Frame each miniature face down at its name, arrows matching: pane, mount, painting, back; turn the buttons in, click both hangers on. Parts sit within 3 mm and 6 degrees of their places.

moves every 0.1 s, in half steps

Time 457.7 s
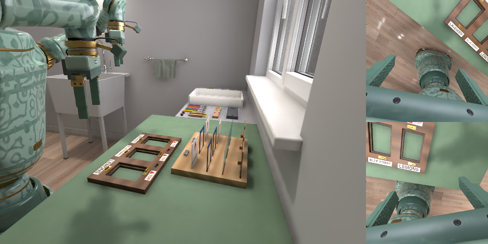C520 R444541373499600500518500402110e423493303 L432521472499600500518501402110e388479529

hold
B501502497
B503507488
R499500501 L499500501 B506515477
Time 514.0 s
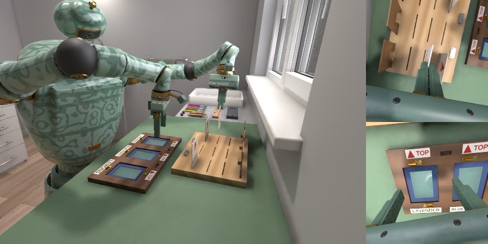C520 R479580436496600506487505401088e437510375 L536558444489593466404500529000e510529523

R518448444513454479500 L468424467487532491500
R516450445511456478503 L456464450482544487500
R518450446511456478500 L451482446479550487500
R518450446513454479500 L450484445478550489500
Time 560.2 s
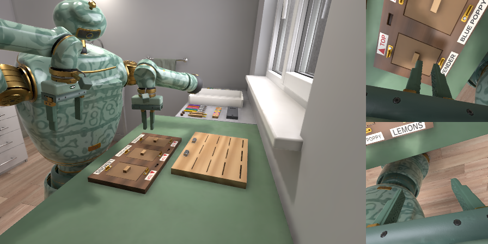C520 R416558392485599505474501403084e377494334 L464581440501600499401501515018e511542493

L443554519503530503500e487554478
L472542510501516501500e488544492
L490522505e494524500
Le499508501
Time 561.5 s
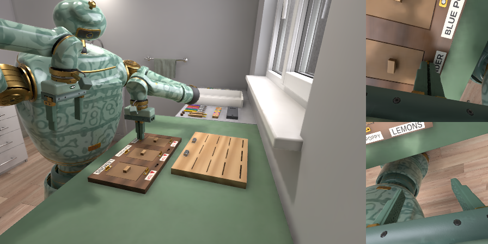C520 R416558391485599505474501403084e377494334 L457591442499600499404499526002e508554491

L500518500500496500500
L503518500500476500500
L506518500501450501500e499506510
L510518501501426501500e502500513
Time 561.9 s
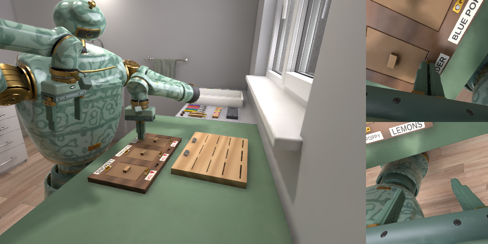C520 R415558392485599505474501403084e377494334 L458591442499600499400499501002e509553491

L511518502501408501500e505490515
L512518505501398501500e507482517
L510518506501392501500e508480518
L509518508501394501500e507482517
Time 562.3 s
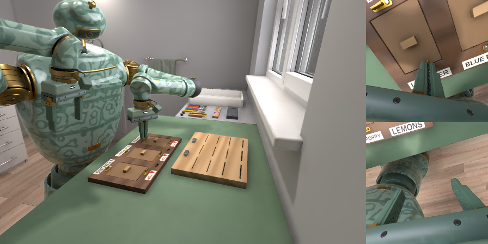C520 R415558392485599505474501403084e377494334 L460591442499600499421499439002e511546494

L508518509501400501500e505484515
L505518510501416501500e504488514
L503518508501434501500e501494511
L502516504501462501500
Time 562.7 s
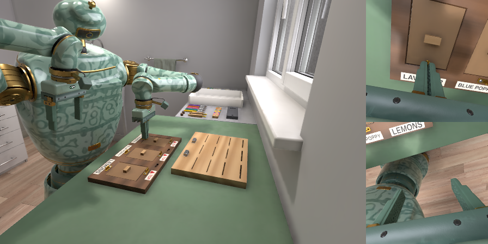C520 R415557392485599505474501403084e377494334 L461591444500600499474499403002e512541497

L500514503
L500510500500498503500
L500506500500502503512
hold
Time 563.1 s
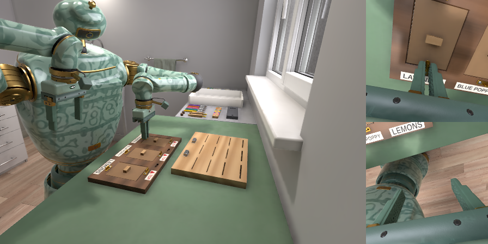C520 R416558391485599505474501403084e377494334 L461591444500600499474499404014e512540497

hold
hold
L500496500500500500500
L503482500500506500500
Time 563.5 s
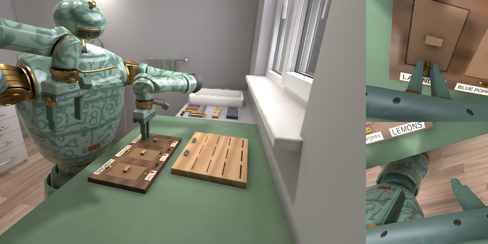C520 R416557391485599505474501403084e377494334 L461591444499600499474499403014e512541497

L508470499500516500500
L524478497500544500500
L542492495501572499503e499524523
L553498494501588499500e496538526
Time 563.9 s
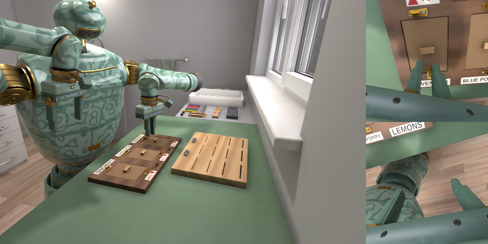C520 R416557391485599505474501403084e377494334 L467587443499600500445499416017e512541500

L558500492501596499500e496538526
L558500492501600499500e494536522
L559500494501600499500e493536517
L553500494499592499500e492534512
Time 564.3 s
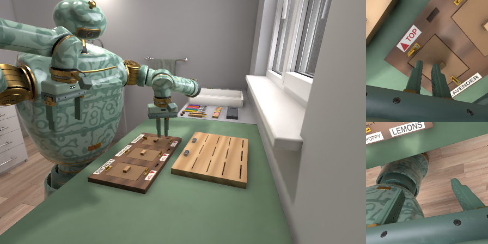C520 R416557391485599505474501403084e377494334 L481587441499600500401499483017e510549505

L548500494499584499500e493530507
L535500496501562499500e495520503
L524500497501542499500e496508502
L511498499500522497500e499500501
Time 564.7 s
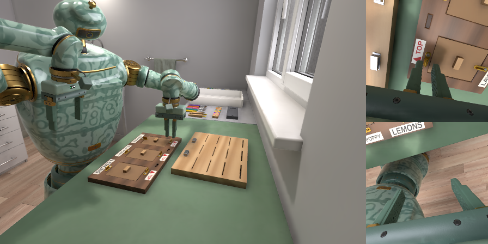C520 R416557391485599505474501403084e377494334 L488587440499600500403499525017e509553506

Le501498501
L500500500
hold
hold
hold
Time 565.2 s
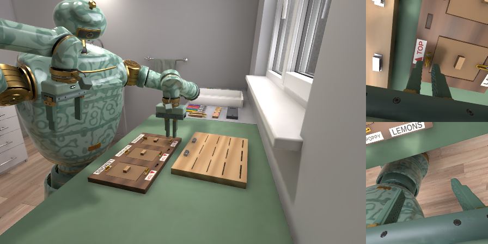C520 R416557391485599505474501403084e377494334 L488587440500600500403500526017e509553507

L497508500
L497518500499500501497
L499520499
L499518499499498501486
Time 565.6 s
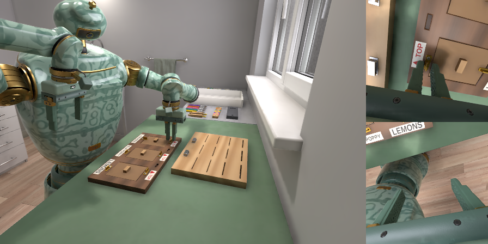C520 R416557391485599505474501403084e377494334 L488591440500600500403500526002e508556507

L499510499
L497508500500500500500
L497514500
L497518500500496500500
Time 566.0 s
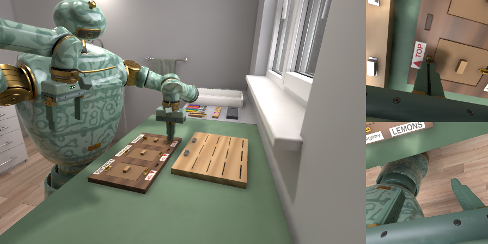C520 R415557392485599505474501403084e377494334 L488591440500600499403500525002e508556507

L496520502501476501500
L492520501500452503500
L490520499500428503500e501498501
L489520498500410503500e503494500
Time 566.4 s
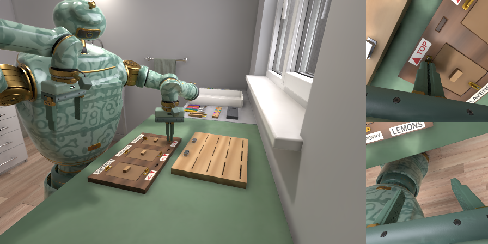C520 R415558392485599505474501403084e377494334 L487591440500600499401500484002e509554507

L487520497500396503500e504488498
L487520494500390503500e504484496
L490518491500394503500e502484494
L492518491500402503500e502488491
